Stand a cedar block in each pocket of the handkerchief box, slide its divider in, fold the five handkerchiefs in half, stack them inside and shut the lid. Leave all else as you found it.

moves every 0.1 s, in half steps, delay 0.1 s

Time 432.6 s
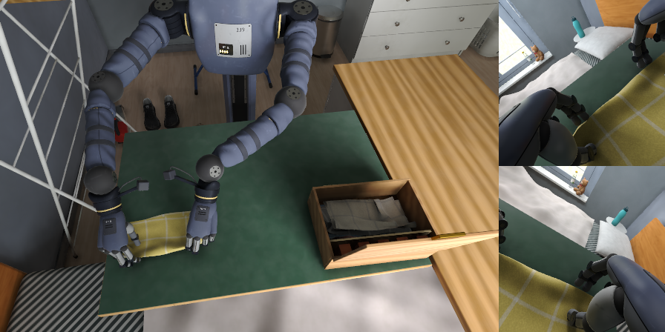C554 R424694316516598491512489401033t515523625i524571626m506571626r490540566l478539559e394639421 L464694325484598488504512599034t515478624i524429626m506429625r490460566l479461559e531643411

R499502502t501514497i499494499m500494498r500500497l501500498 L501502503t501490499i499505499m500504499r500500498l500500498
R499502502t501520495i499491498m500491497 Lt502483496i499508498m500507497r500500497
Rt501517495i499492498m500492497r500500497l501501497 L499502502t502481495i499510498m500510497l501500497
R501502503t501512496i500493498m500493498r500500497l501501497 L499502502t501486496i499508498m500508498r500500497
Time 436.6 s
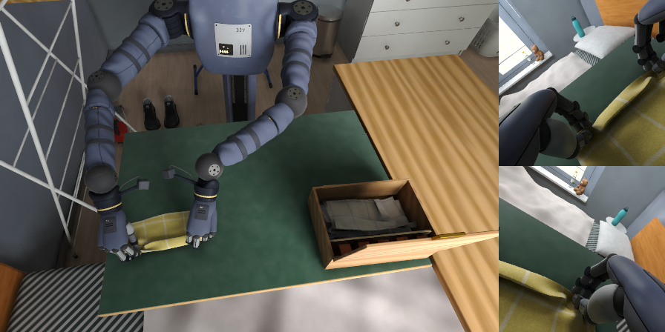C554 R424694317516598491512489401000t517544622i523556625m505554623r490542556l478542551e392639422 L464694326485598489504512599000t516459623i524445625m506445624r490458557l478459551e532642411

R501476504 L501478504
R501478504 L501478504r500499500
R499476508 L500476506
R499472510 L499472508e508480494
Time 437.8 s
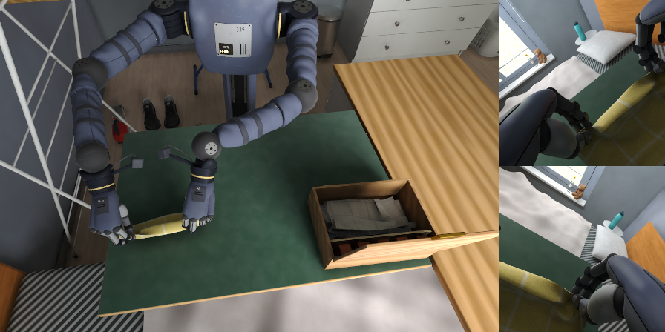C554 R423679323516598490512488401000t517544622i523556625m505554623r490543556l478542551e384631426 L464679331485598489504512599000t516459623i524445625m506445624r490457556l478459551e537635409

hold
hold
R501486504 L498488506
R499474510 L499476510
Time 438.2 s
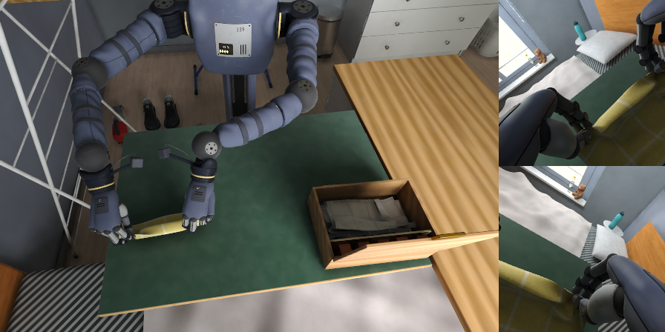C554 R423678323516598490512488401000t517544622i523556625m505554623r490543556l478542551e383631426 L464678331485598489504512599000t516459623i524445625m506445624r490457556l478459551e537635409

R497462514 L499462515
R498458516 L498458516
R500456513 L497456514
R499456510 L499456508
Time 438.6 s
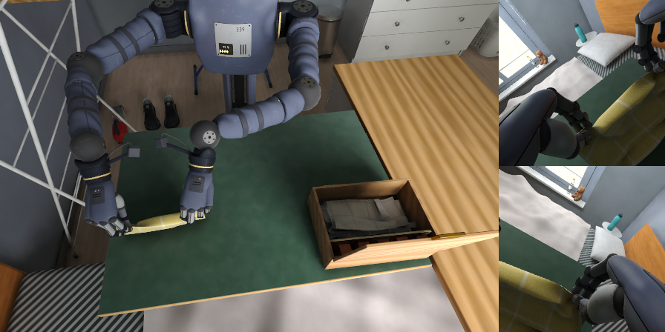C554 R423670325516598490512488401000t517544622i523556625m505554623r490543556l478542551e381628428 L463671334485598489504512599000t516459623i524445625m506445624r490457556l478459551e539632409

R506456506500500500500 L508454503500502500500
R514454503 L515454499e514470496
R525454500500502500500e509476493 L525454494500504500500
R534454499500504500500 L532454492500506500500e526478499
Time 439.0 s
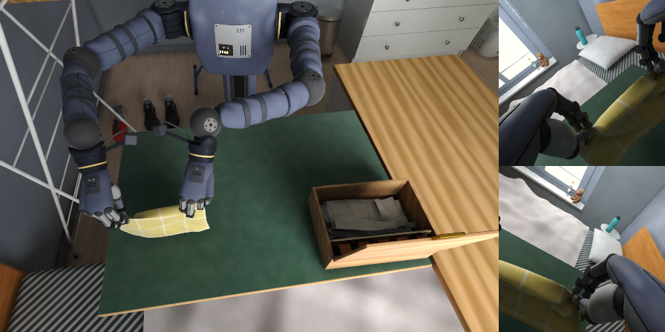C554 R424661327516598490512488401000t517544622i523556625m505554623r490543556l478542551e380625428 L465661334485598488505512599000t516459623i524445625m506445624r490457556l478459551e541627408

R538454501500504500500 L539456492500506500500
R539464503 L542464494503506499500
R540464499500504500500 L541462491502506501500
R542470500 L541468491500506500500
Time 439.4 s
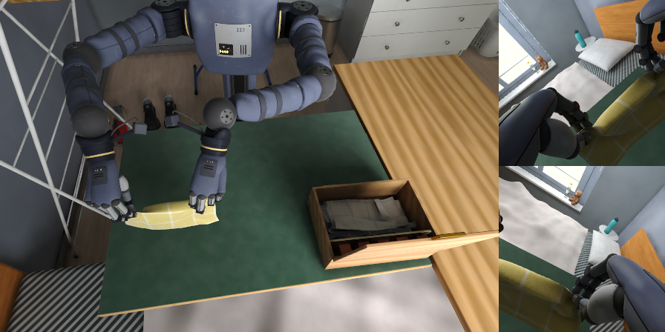C554 R432652327516598489509488401000t517544622i523556625m505554623r490543556l478542551e383620426 L473652333485598490509512599000t516459623i524445625m506445624r490457556l478459551e547623408

R544472501500504500500 L546472491500506500500
R546472501500506500500 L548472489500508500500
R550474503 L550474490500508500500
R552476502500504500500 L552476491500508500500
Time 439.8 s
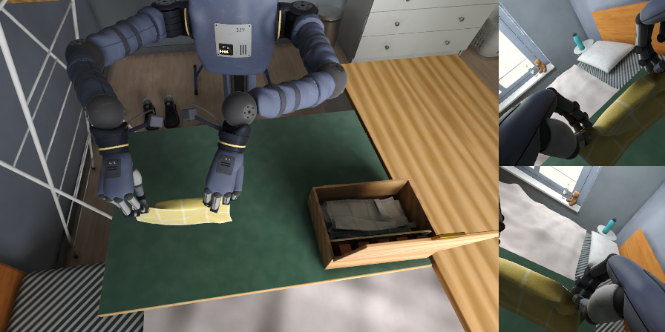C554 R442646327516598489505488401000t517544622i523556625m505554623r490543556l478542551e388616423 L483646331484598491514512598000t516459623i524445625m506445624r490457556l478459551e554621409

R554480502500506500500 L555480490500508500500e538490507
R555484500500506500500 L557484488500508500500
R557486501500506500500 L557486488502508501500
R557490501502506501500 L557490488502508501500
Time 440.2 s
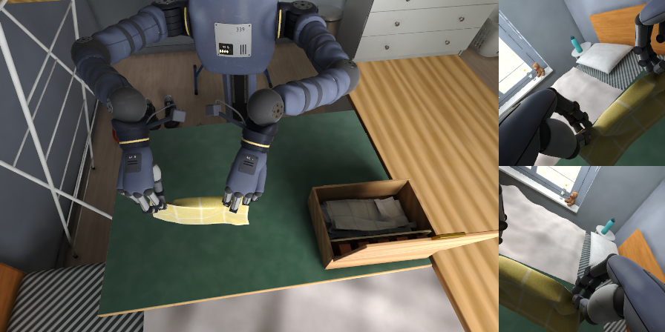C554 R453642327515598488502488401000t517544622i523556625m505554623r490543556l478542551e395612420 L495642329484598492520512597000t516459623i524445625m506445624r490457556l478459551e562620411

R559492502500506500500 L560490487500508500500
R561492502500506500500 L562492488500508500500
R563490501500506500500 L562492488500510500500
R563492501500506500500 L562492488500510500500
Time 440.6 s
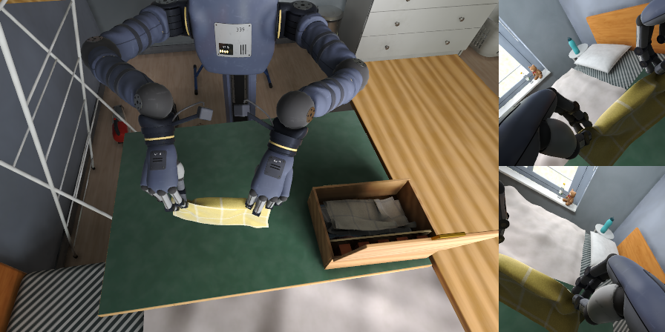C554 R466640328515598488497488401000t517544622i523556625m505554623r490543556l478542551e404610417 L507640326483598493526511596000t516459623i524445625m506445624r490457556l478459551e569621413

R563496501500504500500 L562494488500508500500
R563496501500506500500 L562496488501508498500
R563496501500506500500 L562498488501510498500
R565498502500506500500 L564498487500510500500
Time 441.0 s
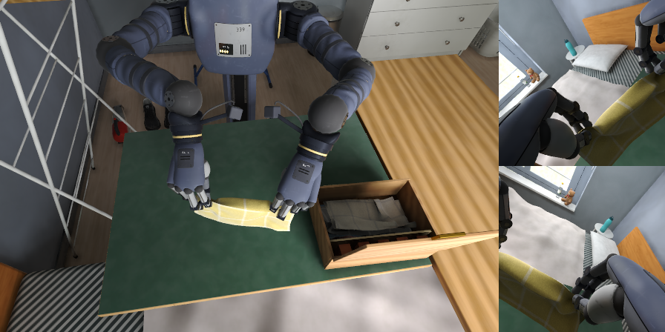C554 R480639328514598488493489401000t517544622i523556625m505554623r490543556l478542551e415608414 L520639324483598495533511594000t516459623i524445625m506445624r490457556l478459551e574621414

R567500502500506500500 L564498487502510501500e511496506
R569500503500506500500 L566500487502510501500e511488506
R565498502500506500500 L564498487500508500500e506490502
R561498502500506500500 L560498487498508499500
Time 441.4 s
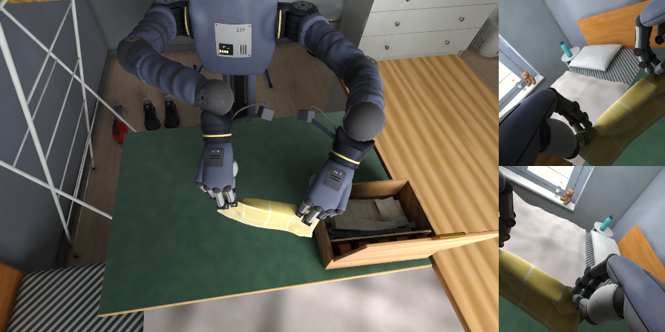C554 R494639328514598488489489401000t517544622i523556625m505554623r490543556l478542551e429607413 L535639321482598497540510591000t516459623i524445625m506445624r490457556l478459551e576620416

R551498501500506500500 L546498491500508500500
R538500501 L534500493501506498500
R521500501 L518498496
hold
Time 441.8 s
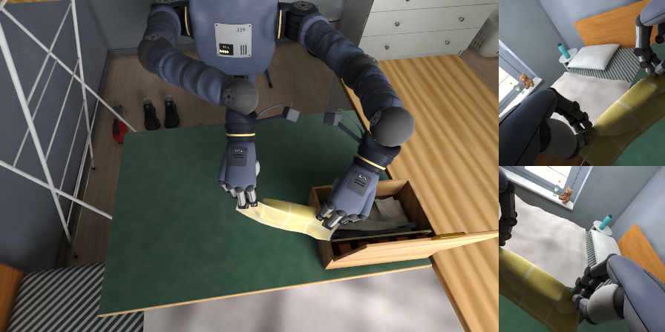C554 R504639329513598488486489402000t517544622i523556625m505554623r490543556l478542551e441607414 L544639319483598497544510589000t516459623i524445625m506445624r490457556l478459551e576619415

hold
hold
L500500500
hold
hold
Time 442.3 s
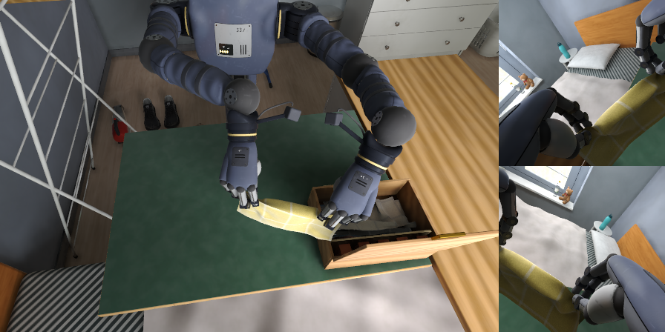C554 R504639329513598487486489402000t517544622i523556625m505554623r490543556l478542551e442607414 L544639319483599497544510589000t516459623i524445625m506445624r490457556l478459551e575619415

hold
B500500501
B500500509
B500500525
R504498501 L504500501 B500500543
L509500503499500502500 B500500557
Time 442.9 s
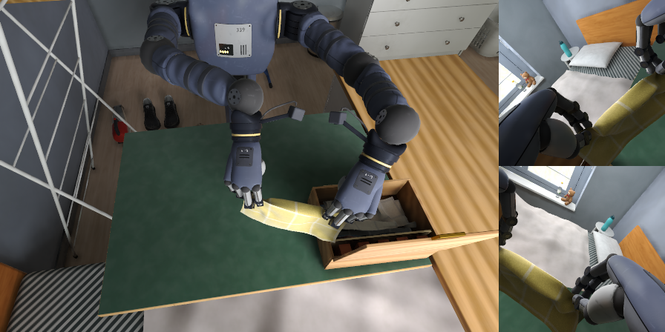C554 R509639329514598488488489401000t517544622i523556625m505554623r490543556l478542551e445607413 L549639321484599497542510590000t516459623i524445625m506445624r490457556l478459551e578619418

R509498503 B500500565
B500500568
L497498501 B500500565
B500500557
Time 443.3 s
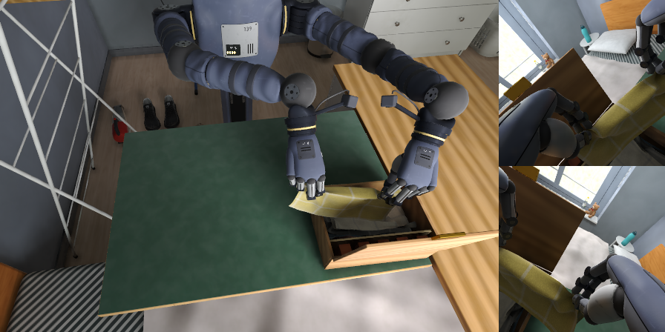C554 R543639337516598491507489401000t517544622i523556625m505554623r490543556l478542551e464607407 L584639336484598494524510596000t516459623i524445625m506445624r490457556l478459551e594619436

B500500545
R496500499 B500500529
L495500496
R493500495 L491500495
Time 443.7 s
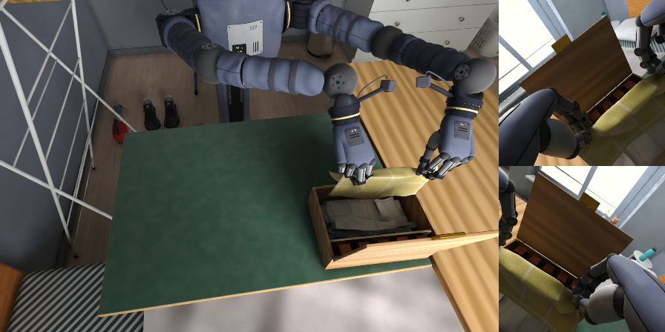C554 R566639346516598493520489403000t517544622i523556625m505554623r490543556l478542551e479607405 L607639351484598491511511599000t516459623i524445625m506445624r490457556l478459551e603619452

hold
L498498499
hold
hold
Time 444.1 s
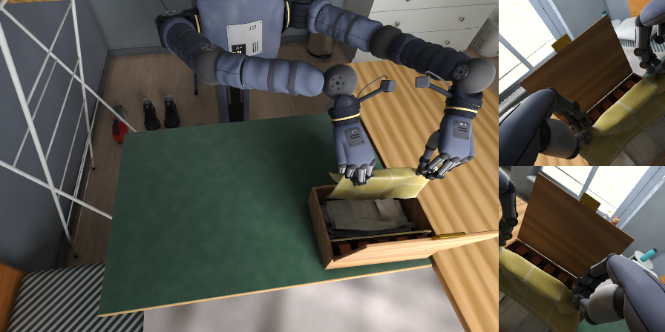C554 R565639346517598493520489403000t517544622i523556625m505554623r490543556l478542551e478607405 L606639350485598491511510599000t516459623i524445625m506445624r490457556l478459551e603619452

hold
hold
hold
hold
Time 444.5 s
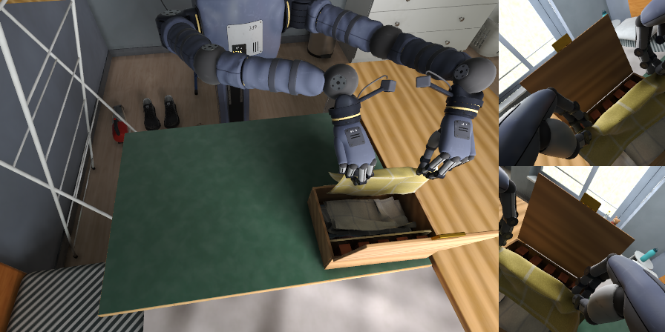C554 R566639346517598493520489403000t517544622i523556625m505554623r490543556l478542551e478607405 L606639350485598491511510599000t516459623i524445625m506445624r490457556l478459551e603619451

hold
R501508496 L500506500
R501516492 L499512502
R501524490 L501520503
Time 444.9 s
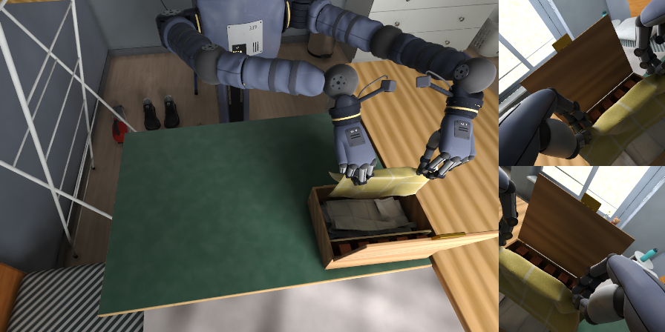C554 R566640345517598493520489403000t517544622i523556625m505554623r490543556l478542551e478607405 L606639350485598491511510599000t516459623i524445625m506445624r490457556l478459551e603619452

R502526488 L501522503
R502530488 L501524503
R502532488 L499526502
R503532491 L499528502
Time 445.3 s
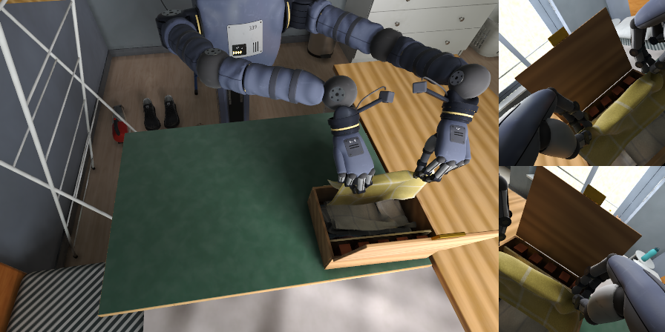C554 R566645343517598493520489403000t517544622i523556625m505554623r490543556l478542551e480610405 L607644351485598491511510599000t516459623i524445625m506445624r490457556l478459551e604622453

R501530492 L499524504
R501530496 L501524504
R499530497 L501524504
R501532498 L497526503
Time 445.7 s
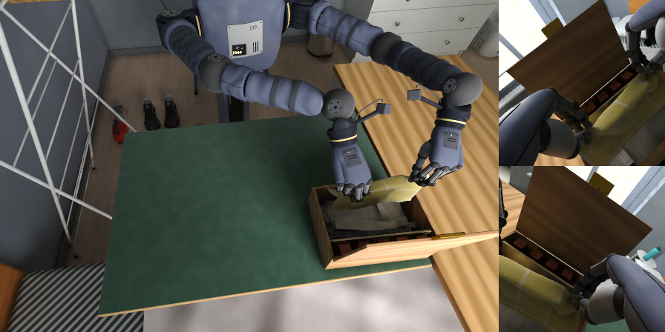C554 R567652341517598493520489403000t517544622i523556625m505554623r490543556l478542551e481614405 L607649352485598491510510599000t516459623i524445625m506445624r490457556l478459551e606626454

R501532498 L497526503
R500526500 L498522506
R500518500 L499520508
R499510504 L499514508
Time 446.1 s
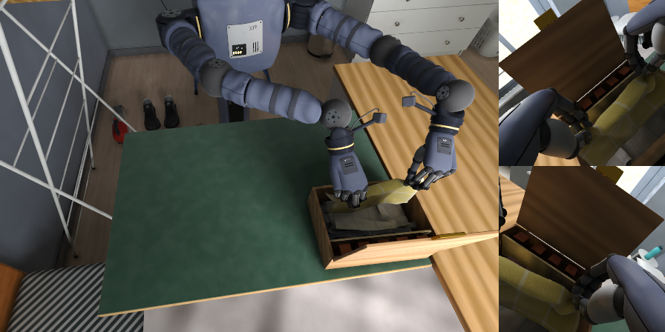C554 R567658341517598493520489403000t517544622i523556625m505554623r490543556l478542551e480617404 L606655352485598491511510599000t516459623i524445625m506445624r490457556l478459551e607629456

R499504510502500501500 L499510508
R497500516 L499510508502500501500
R496500522 L499508510
R493500525502500501500 L499506510502500501500
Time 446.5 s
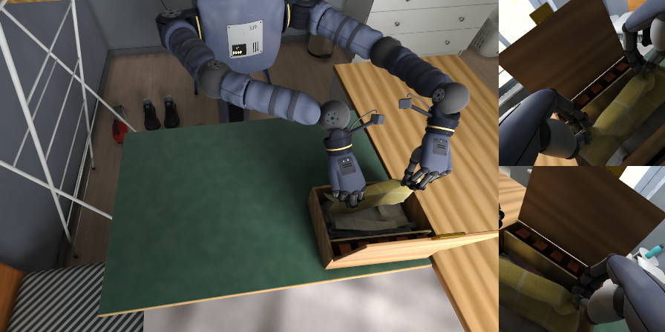C554 R567660343516598494520490403000t517544622i523556625m505554623r490543556l478542551e479617403 L606657354485598492511510599000t516459623i524445625m506445624r490457556l478459551e609631458

R493500525 L499506510
R496500524 L499506510502500501500
R496502522502500501500 L499506510503500499500
R496500522504500501500 L499504508503500499500
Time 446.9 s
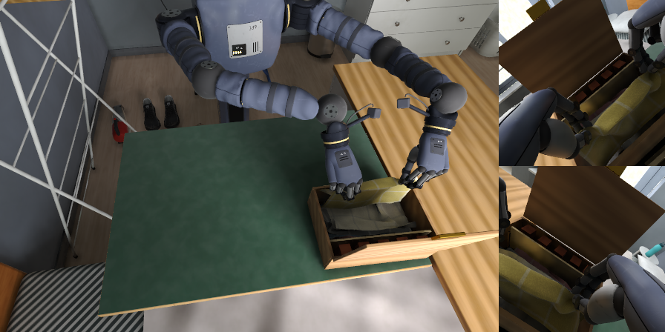C554 R565660348516598494520491403000t517544622i523556625m505554623r490543556l478542551e475616402 L606659356484598493510509599000t516459623i524445625m506445624r490457556l478459551e610632460

R496500522 L499504508
R497500520 L499506508502500501500
R497500516502500501500 L497506508
R499502510 L498506506
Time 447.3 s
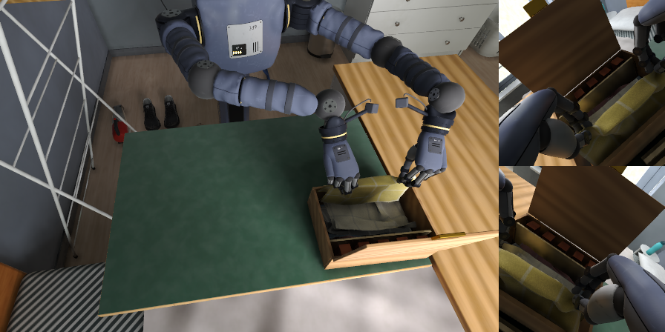C554 R565660352516599496520492402000t517544622i523556625m505554623r490543556l478542551e473616401 L606660358485599494511507599000t516459623i524445625m506445624r490457556l478459551e611633461

R500506506 L501506504
R501510504 L501508504
R499510502 L499510502
R499512497 L499512497
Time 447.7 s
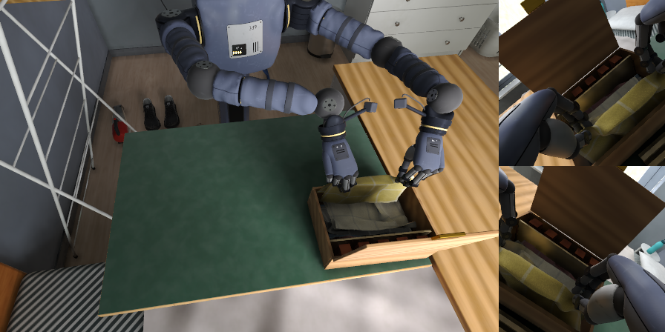C554 R565662354515599496520493402000t517544622i523556625m505554623r490543556l478542551e473616400 L606662359484599495510507599000t516459623i524445625m506445624r490457556l478459551e612634462

R500514494 L500514494
R501516492 L501516492
R502518494 L500518494
R501518496499500497500 L501518496e498504499
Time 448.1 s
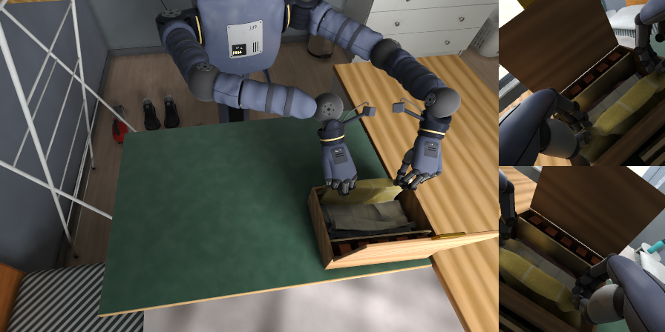C554 R565664353515599497520493402000t517544622i523556625m505554623r490543556l478542551e473617400 L606665358484599495511507599000t516459623i524445625m506445624r490457556l478459551e611635462

R499516497 L501516498498500499500e502502505
R498514499498500499500 L500514500
R499512502 L497512501497500501500
R501508503498500499500
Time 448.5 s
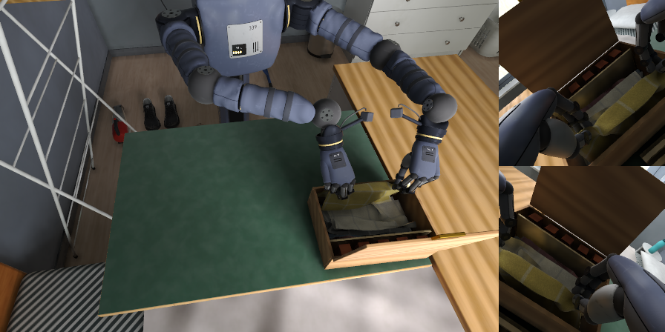C554 R565668352516599496520492402000t517544622i523556625m505554623r490543556l478542551e473619400 L606668357485599494511508599000t516459623i524445625m506445624r490457556l478459551e611636462

R500502500498500499500
hold
hold
hold
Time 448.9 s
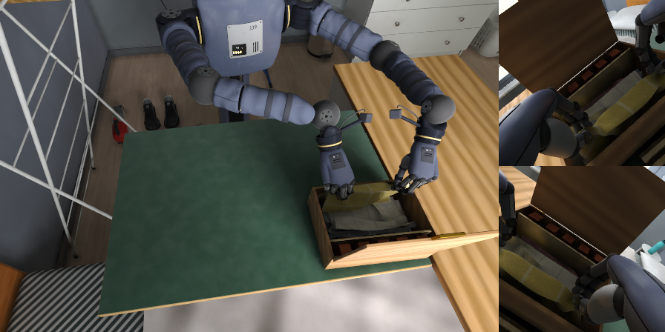C554 R565669352517598495520491402000t517544622i523556625m505554623r490543556l478542551e473620400 L606669357484598493510509599000t516459623i524445625m506445624r490457556l478459551e611637462

hold
R501504498498500499500e498512499 L501504498498500499500
R500508494e498520499 L502508494496500499500
R501512492496500501500e502518501 L501510490496500501500
R502512488494500500500e502518501 L500510487494500500500
